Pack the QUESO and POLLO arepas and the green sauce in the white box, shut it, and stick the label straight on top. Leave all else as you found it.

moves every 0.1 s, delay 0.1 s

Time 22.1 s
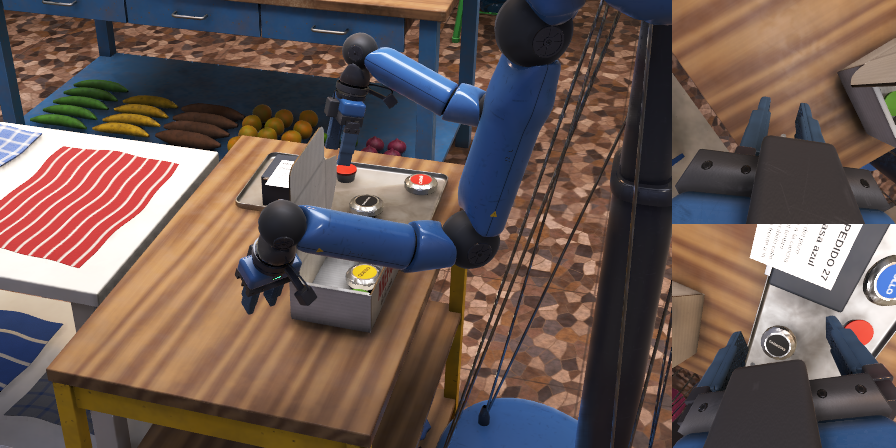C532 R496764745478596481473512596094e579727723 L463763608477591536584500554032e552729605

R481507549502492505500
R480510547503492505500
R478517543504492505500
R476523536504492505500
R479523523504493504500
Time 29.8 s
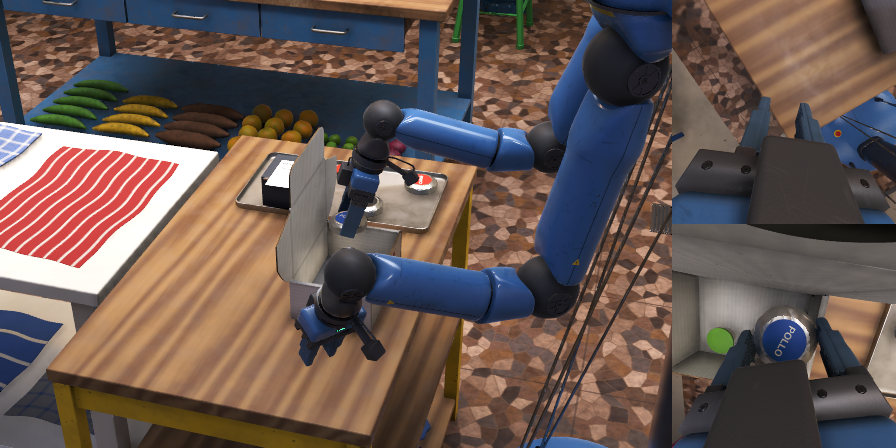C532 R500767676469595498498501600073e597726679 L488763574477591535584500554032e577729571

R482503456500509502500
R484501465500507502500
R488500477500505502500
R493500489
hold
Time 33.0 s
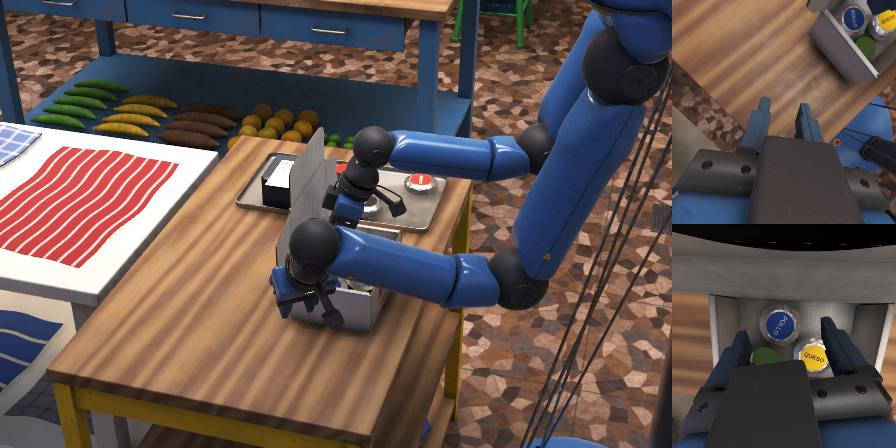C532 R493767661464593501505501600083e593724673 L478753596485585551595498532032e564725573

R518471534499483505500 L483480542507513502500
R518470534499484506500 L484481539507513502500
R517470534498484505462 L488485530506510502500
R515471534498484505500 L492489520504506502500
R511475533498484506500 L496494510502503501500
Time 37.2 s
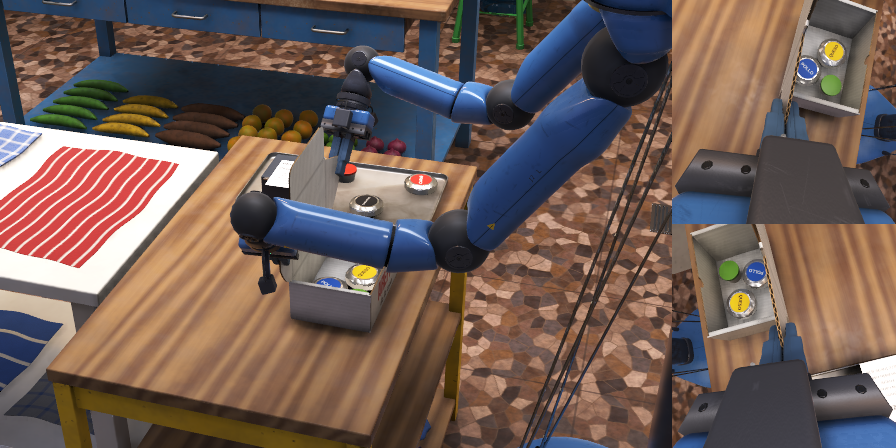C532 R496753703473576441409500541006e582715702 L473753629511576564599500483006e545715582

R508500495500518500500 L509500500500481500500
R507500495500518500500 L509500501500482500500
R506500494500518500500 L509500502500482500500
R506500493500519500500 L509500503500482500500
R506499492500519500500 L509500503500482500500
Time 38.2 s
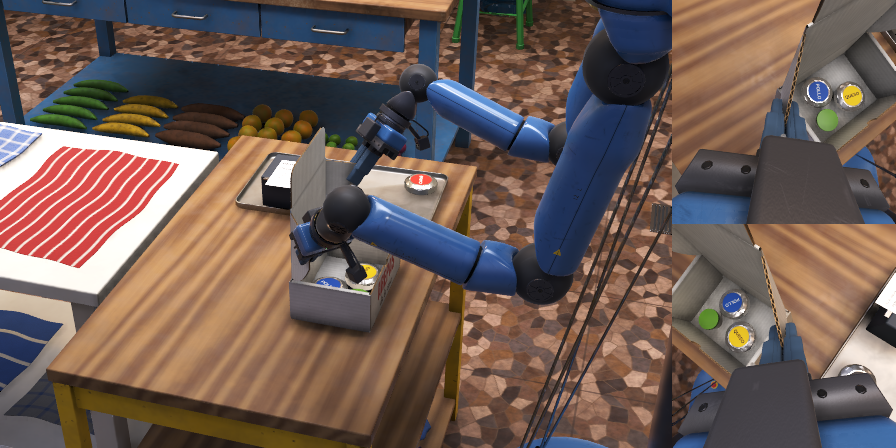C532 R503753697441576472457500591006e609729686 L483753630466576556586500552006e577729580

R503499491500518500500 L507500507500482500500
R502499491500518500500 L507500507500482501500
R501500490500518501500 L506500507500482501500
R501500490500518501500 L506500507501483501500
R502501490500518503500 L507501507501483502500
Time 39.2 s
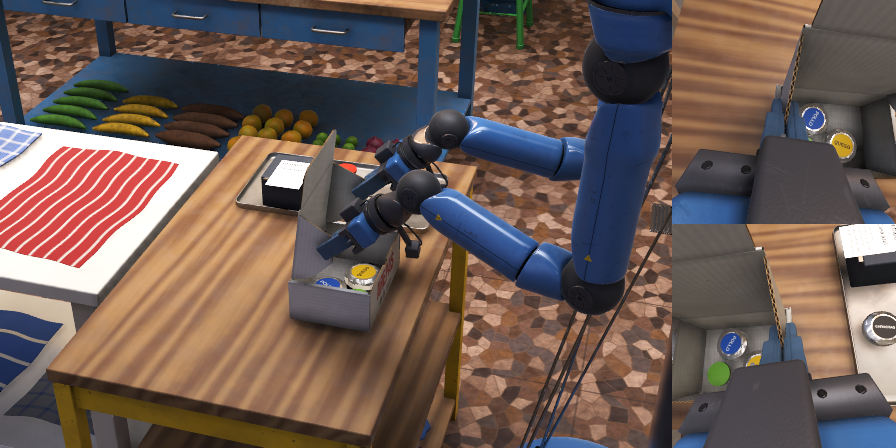C532 R507755687427566518523498597006e627731679 L491755636429565526535501594006e596731576

R508510494502507516500 L510511500506493515500
R508511495503505516500 L510512499506495516500
R508512497504503517500 L509513499506497516500
R508513498505501517500 L508514498505499516500
R507512498504500515500 L506513498504500515500
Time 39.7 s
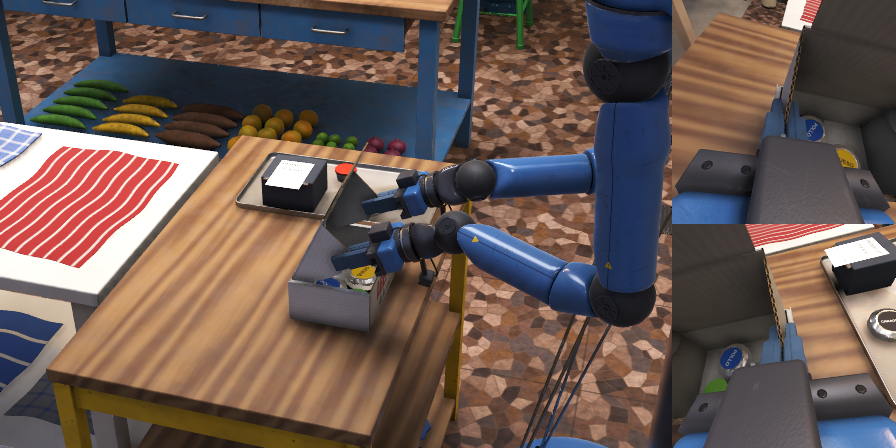C532 R511761684412538530533501595006e640730681 L496761636411538524526499597006e605730567

R505511498504500513526 L505512498504500513500
R503510498504500511500 L504511499504500511500
R503509499503500510500 L503510499503500509500
R501505500501500506500 L501506499502500506500
R500501500500500502500 L500502500
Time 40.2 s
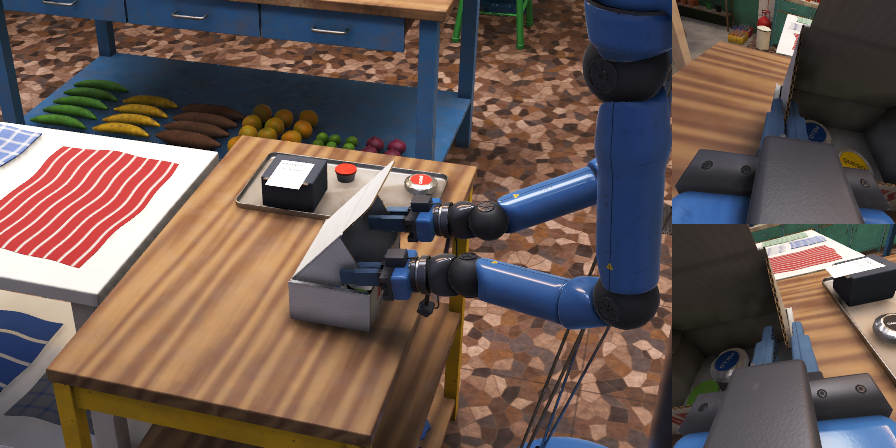C532 R514767683406515531532502595027e642730682 L499767635405515527527498596006e606730565

hold
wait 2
R500500500
hold
hold
R511498497
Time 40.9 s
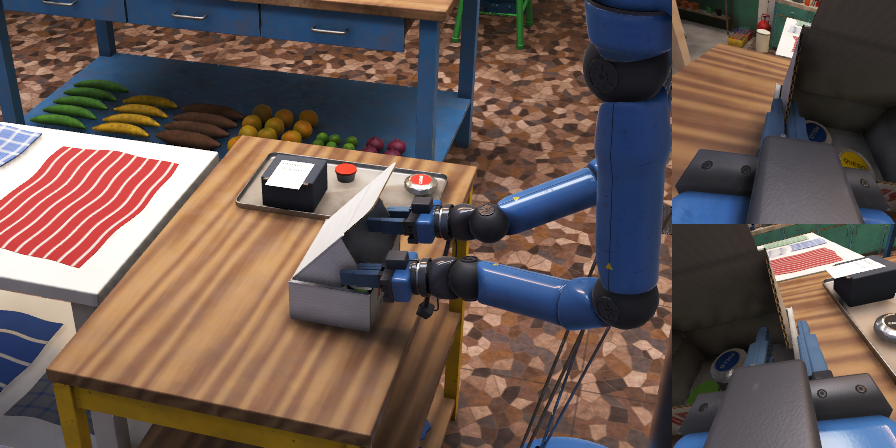C532 R514767683406514531532502595032e641730682 L499767635405514527527498596006e606730565

R522496493
R525496492
R524495493
R521491492500497501500
R516485490500494503468
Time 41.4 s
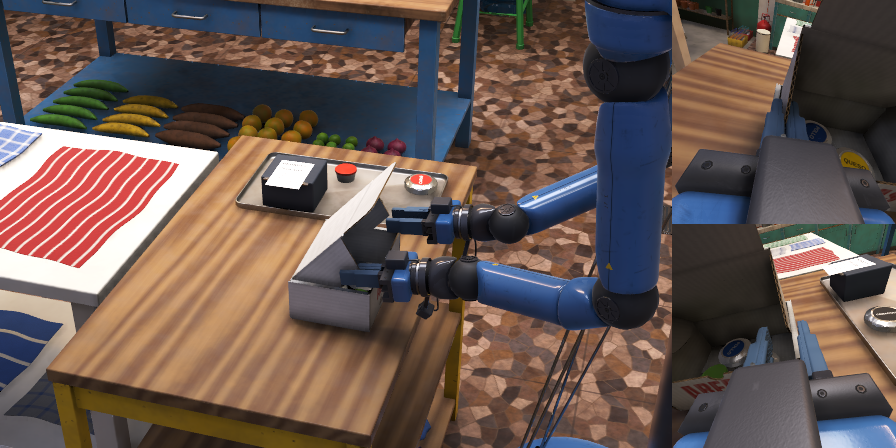C532 R524765680406514531532502595032e649728686 L499767635405514527527498596006e606730565

R509476488501489504500
R504468485502485505500
R502463484502483505500
R502461483501482505500
R503459482501482504500
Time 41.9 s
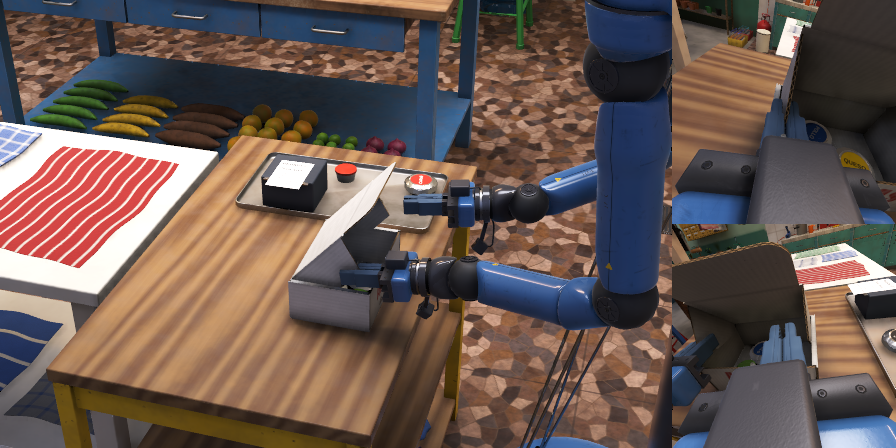C532 R529751673401507509510502600000e661724688 L499767635405514527527498596006e606730565

R502458481502483503500
R497460482502484501500
R493464484502485499500
R486470485503485497500
R476478486503485494500
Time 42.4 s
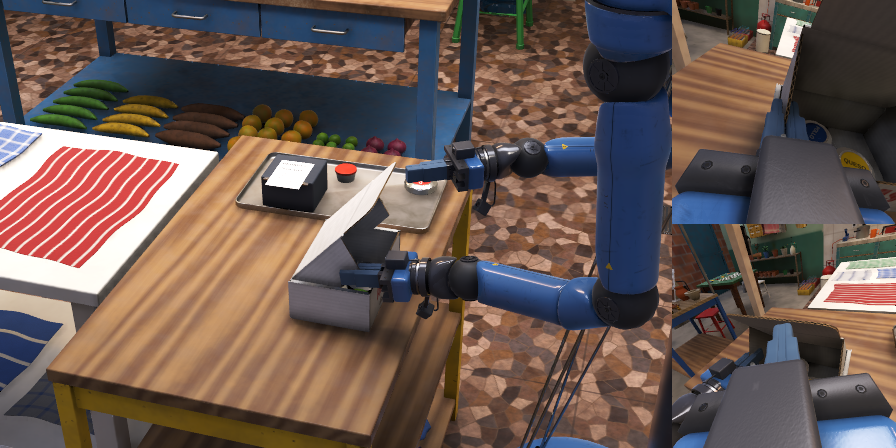C532 R528730663402504478478499598000e665723681 L499767635405514527527498596006e606730565

R467487489503485492500
R464496493502487490500
R475505495502490491500
R495513495501495495500
R511518493500498498500
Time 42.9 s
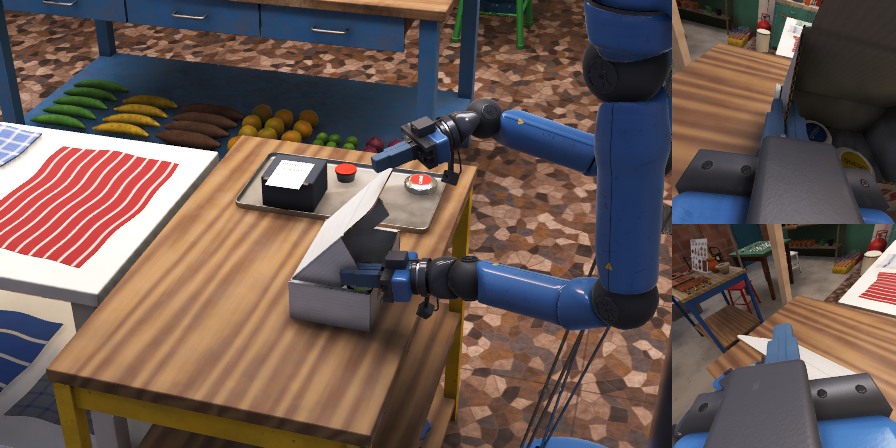C532 R513724658412519456455499589000e642730677 L499767635405514527527498596006e606730565

R518520493
R518521495
R514524496
R510527497
R506529499
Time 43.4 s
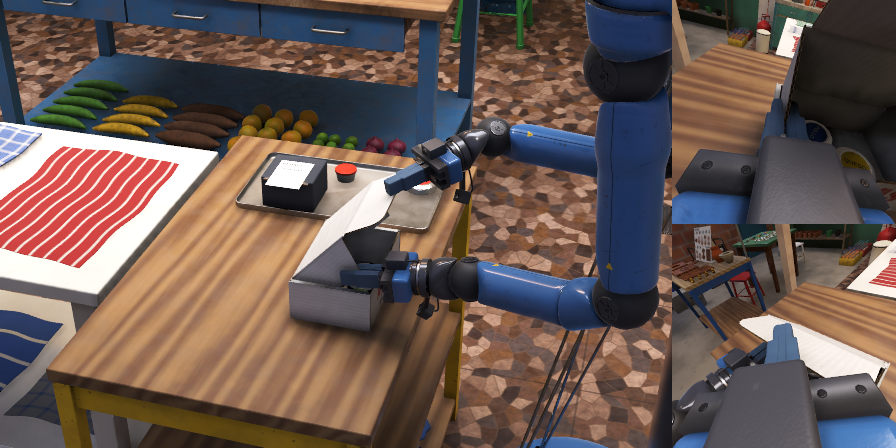C532 R520735655413520454453500588000e651728677 L499767635405514527527498596006e606730565

R500530500
R495529502
R491526503
R487522504
R489515504 L500499500500500500526
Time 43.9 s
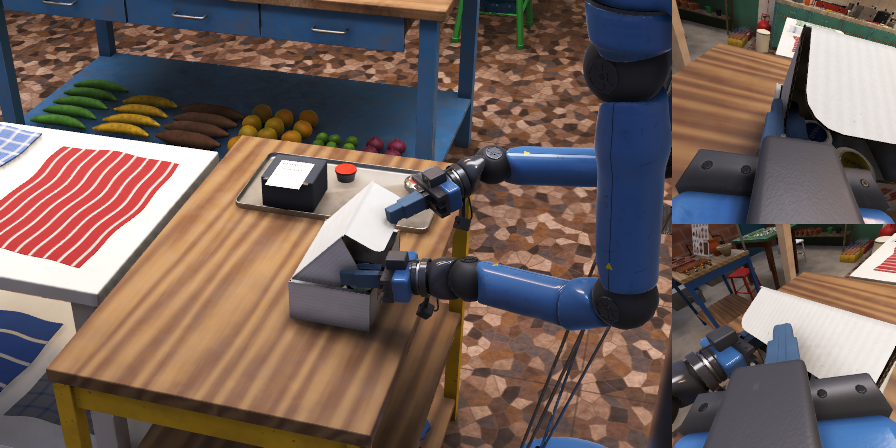C532 R520750655413520454453500588000e650728677 L499767635405514527527498596006e606730565

R494507502
hold
hold
hold
hold
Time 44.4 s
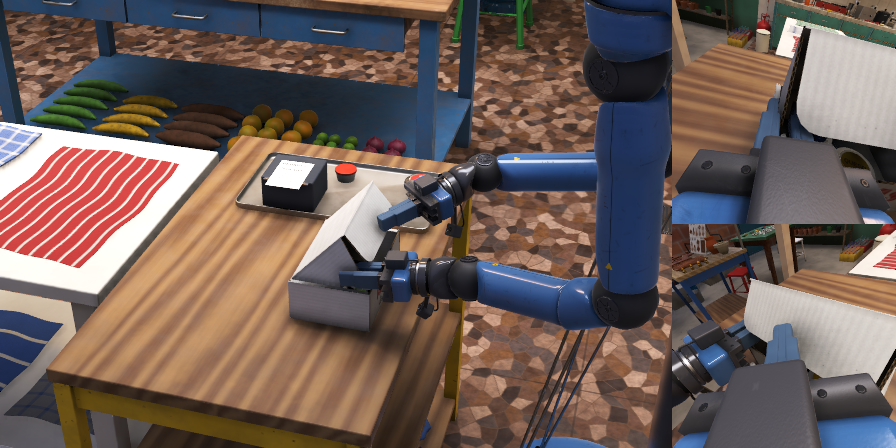C532 R517753656413520454453500588000e646729677 L499767635405514527527498596022e606730565

hold
hold
hold
hold
L511498498
L523496495500499500500
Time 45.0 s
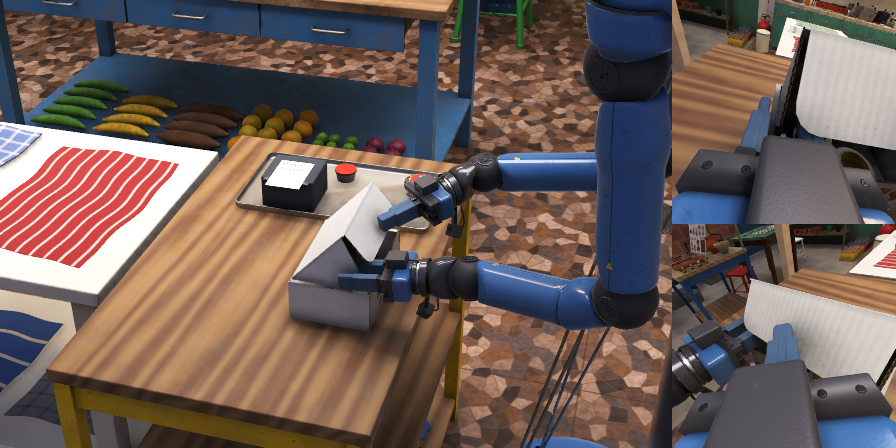C532 R517753656414521454453500588000e646729677 L499767635405514527527498596032e606730565

L531495493
L532491493499500498468
L525483498498500493500
L516474505497501489500
L503467512497501487500
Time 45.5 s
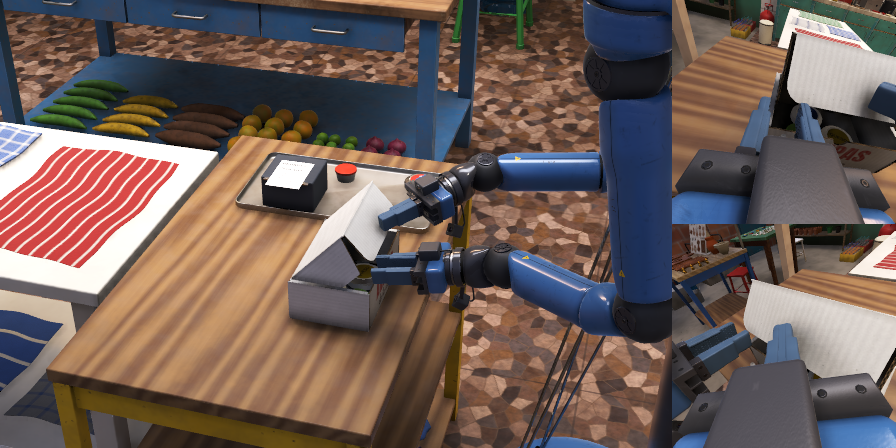C532 R517753656413520454453500588000e647729677 L515761633406522526526498597032e610727553

L490465517497501486500
L479465521498501485500
L474468523498502483500
L473476522497503483500
L475484521498505483500
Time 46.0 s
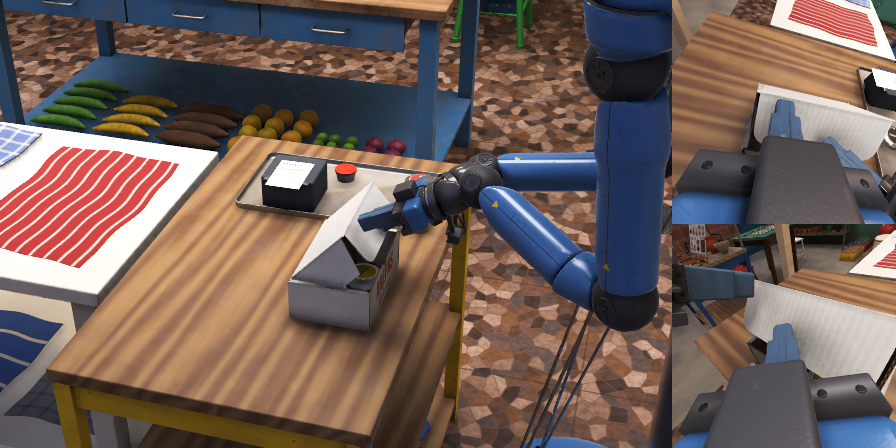C532 R517753656414521454453500588000e646729677 L506742643417549526528495596000e605730564

L477494519499506482500
L479502517499506482500
L480509515499506482500
L480513515499506482500
L482515514499505482500
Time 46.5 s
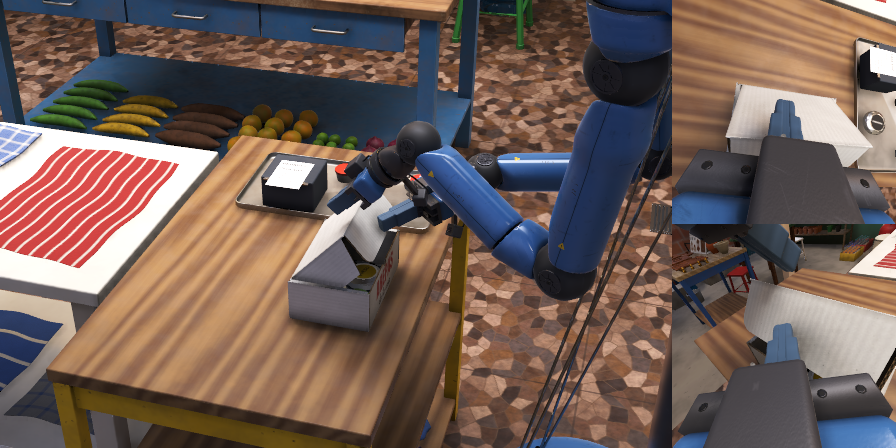C532 R517754656414521454453500588000e646729677 L494742653441574533535487593000e587730584

L485516512499505483500
L493517508500505485500
L502518504501504487500
L509516500500502492500
R500501500 L512512497500501498500
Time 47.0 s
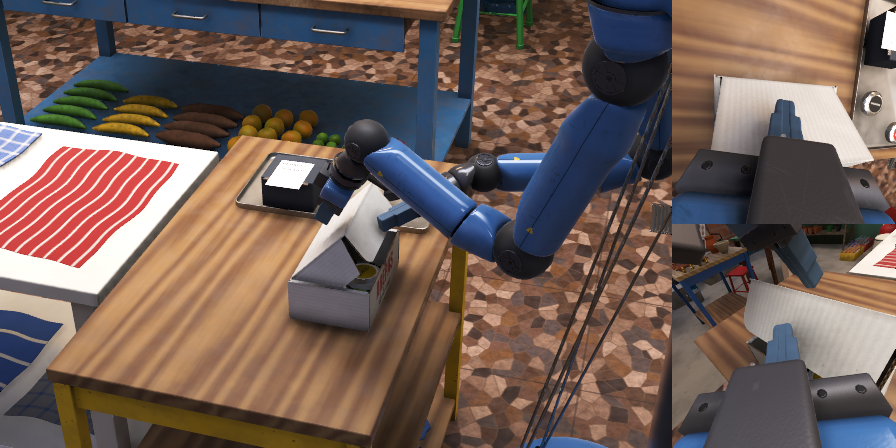C532 R517754656414521454453500588000e646729677 L490752658468587536538477590000e572726593

R497507501 L511509497
R495514502500499500500 L508506498
R496518501 L507507498
R499520501 L507510498
R501520500 L507512498
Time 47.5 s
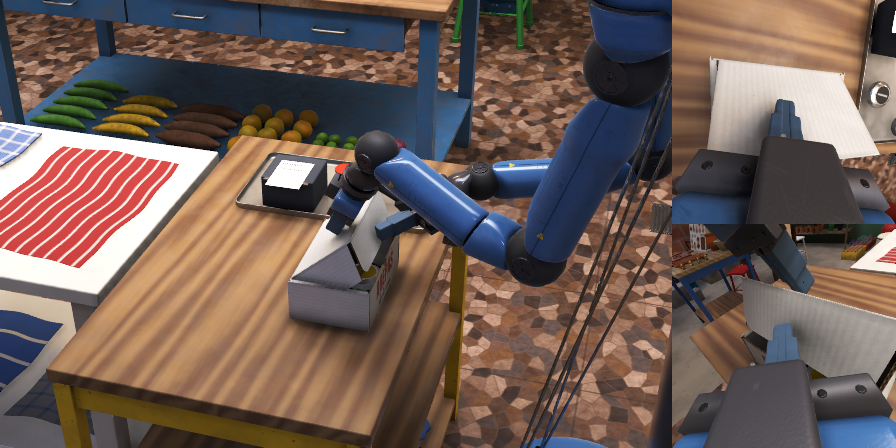C532 R516760657414521453452500588000e644730677 L496756656468587536538477589000e576728590

R502519500 L507511498
R502519499 L507512497
R502517499 L506512498
R508508497 L506514499
R514499495 L505515499
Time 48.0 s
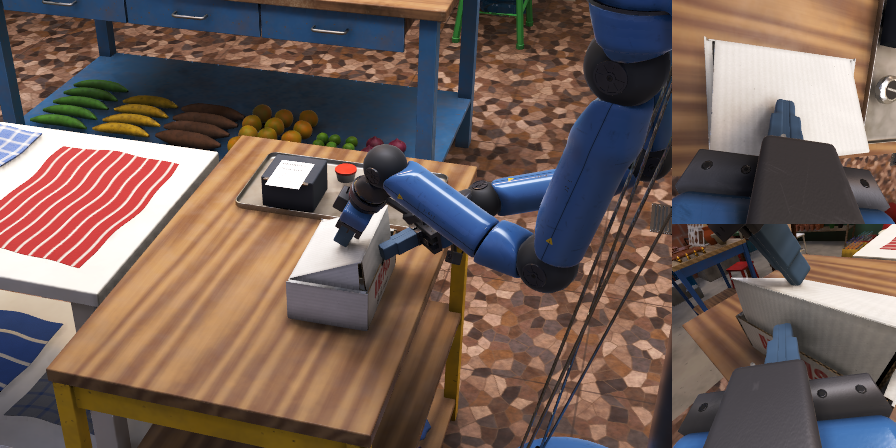C532 R518770656414521453452500588000e643730677 L499762655467587537538477589000e580729588

R517495495 L504516499
R516494496 L503516499
R511495497 L502514499
R506497498 L501510499
R504498498 L501508499
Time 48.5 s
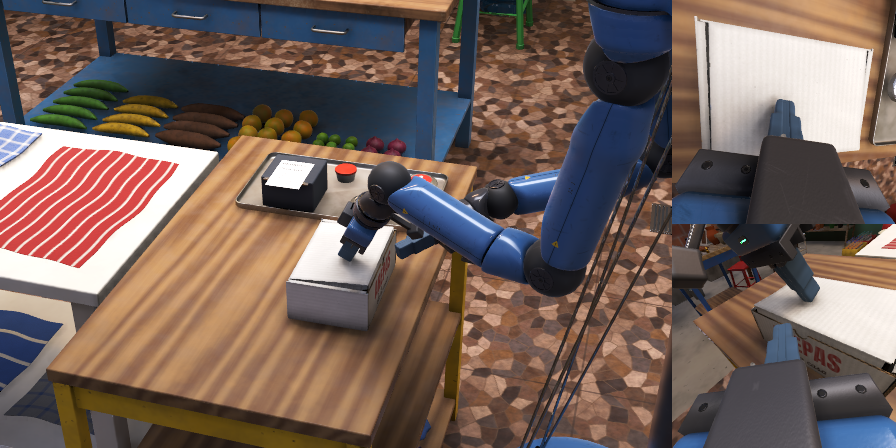C532 R526768654414521454453500588000e651728677 L501770655468587537538477589000e583730586

R504498498 L500507500
hold
L500500500
L500493500
L500486500
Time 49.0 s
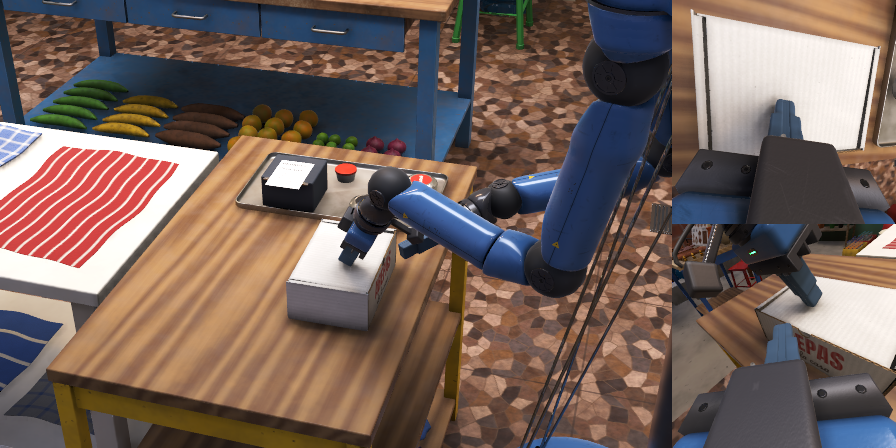C532 R527767654414521453452500588000e652728678 L501772655468587536538477589000e583730585

L500483500
L500486500
L500491500
hold
hold
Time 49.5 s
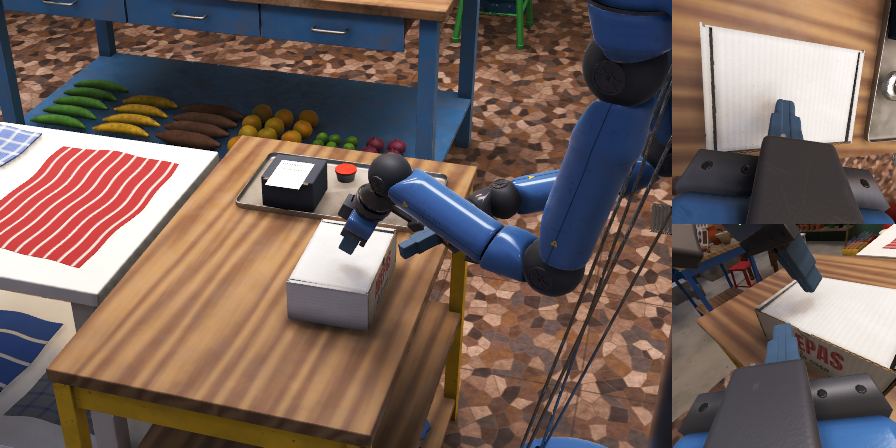C532 R527767654414521453452500588000e652728678 L501765654468587536538477589000e582729586

hold
R495498508505501502500 L499499487498499500500
R490496517509502505500 L498499473496498501513
R486496523512503508500 L497499459495498502500
R484496527515503509524 L496498449494497502500
R483495529516504508500 L496498445493497502500
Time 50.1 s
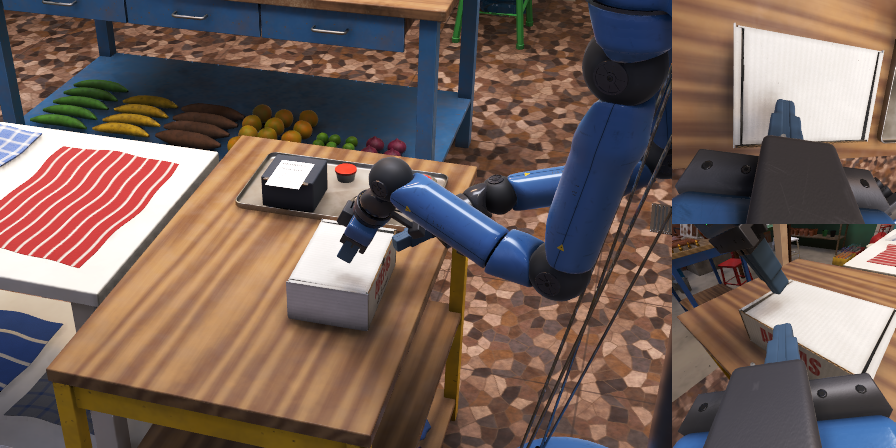C532 R523766660411520458455486588000e650728676 L500765644466589531537482591000e585730583

R483495529516504508500 L496498445492497502500
R483496529516504508500 L497497445492496502500
R483497530516504507500 L497497447492496502500
R482497530516504507500 L497498457494497502500
R483498529516504507500 L498499470496498501500
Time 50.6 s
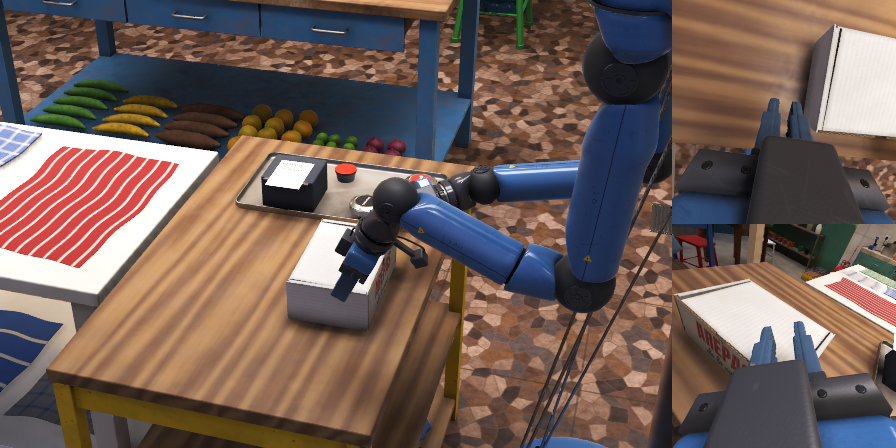C532 R514764677406517470466453581024e643730675 L498763613461591517531496595013e593731577

R483499529516503506500 L499499484497499501500
R483501530517503505500
R483503530517504505500
R483504529517504505500
R483506529518503504500
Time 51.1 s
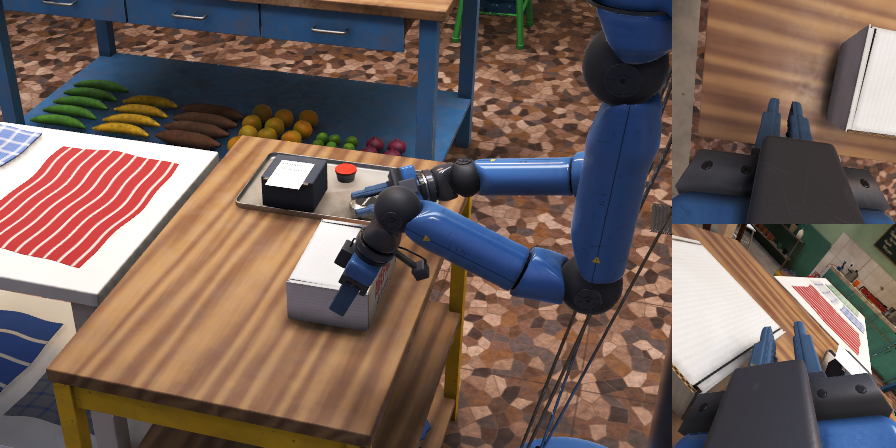C532 R504764693403514481477426564024e632731677 L497763605459591512530500596013e595731576

R483508529518503502500
R483508528517503502500
R483508529517503502500
R483509529518503501500
R483509530518503501500
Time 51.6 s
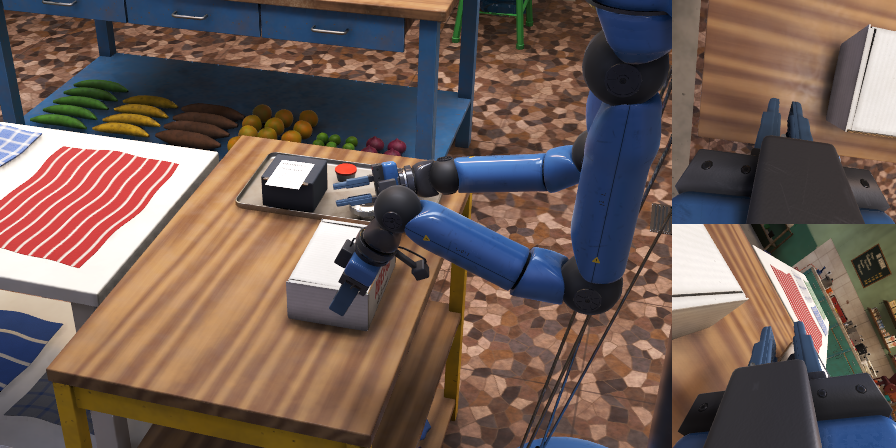C532 R495768709401513491484408537024e620731683 L497763605459591512530500596013e595731576

R483509530518503501500
R483508529518502500500
R486506524515502499500
R490505518511502499500
R495503510507501500500
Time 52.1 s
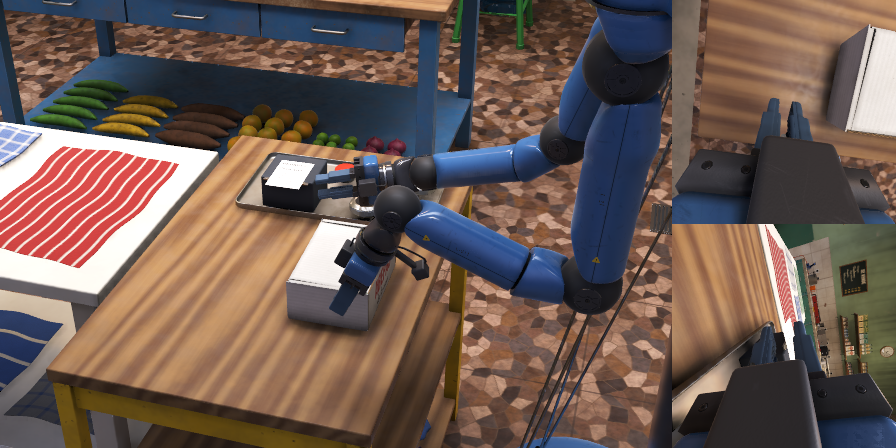C532 R485773725401514500486401506024e606727691 L497763605459591512530500596013e595731576

R499500503
hold
hold
hold
hold
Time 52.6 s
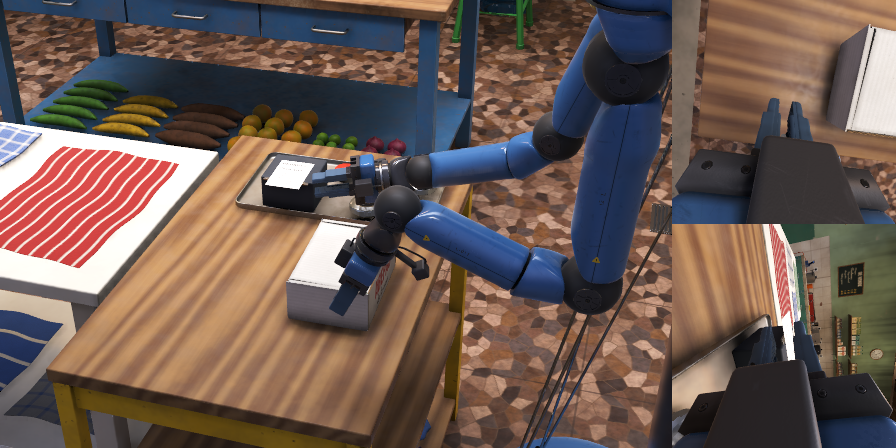C532 R484773728401514501486401500024e603727693 L497763605459591512530500596013e595731576

R491501500
R482503500499501500500
R478503500
R478503500
R479502500
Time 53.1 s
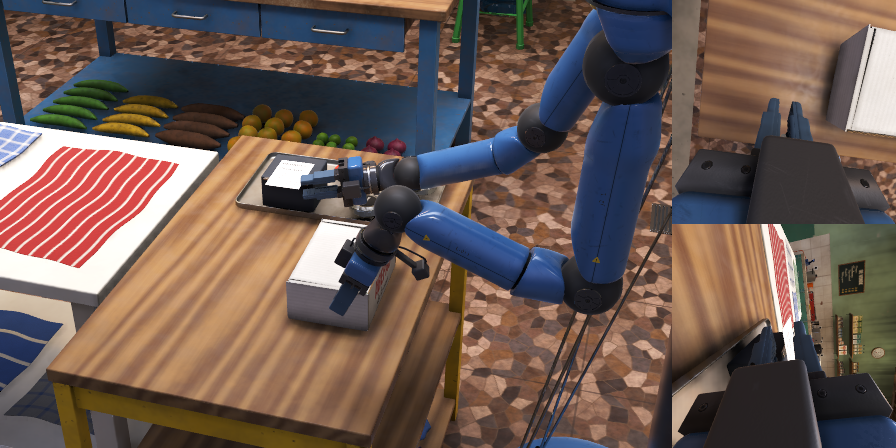C532 R477774728401514502486401501024e596724695 L497763605459591512530500596013e595731576

R483502500500500499476
R490502500
hold
hold
hold
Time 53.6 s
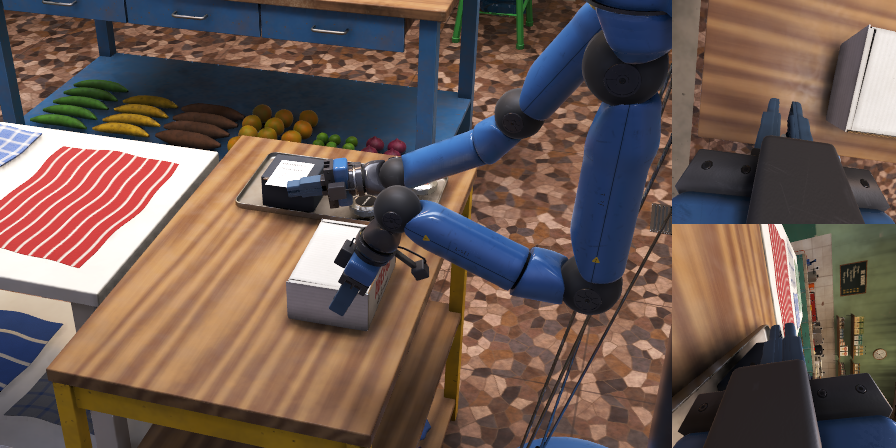C532 R470775728401514502486401501004e586718699 L497763605459591512530500596013e595731576

hold
hold
hold
hold
R501494500494500502500
R501487500488500504500
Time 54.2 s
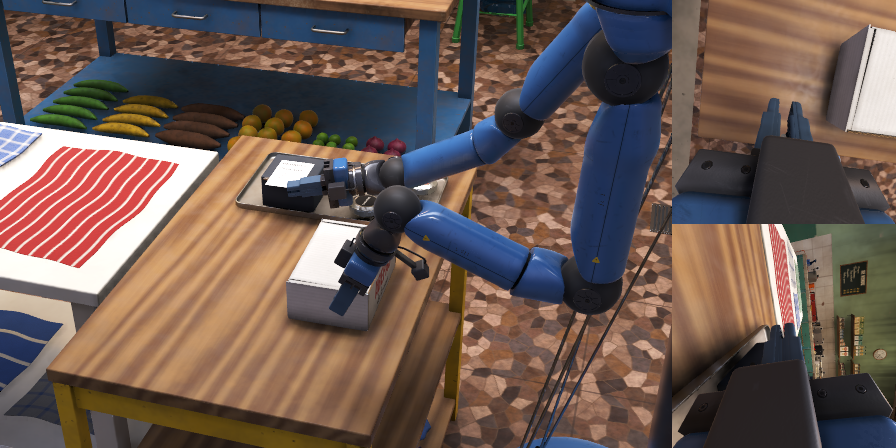C532 R470775728401515502485401501004e586718699 L497763605459591512530500596013e595731576

R501484501485500505500
R500482503483500505500
R501482504482500505500
R501483505482501505500
R502485506482501505500
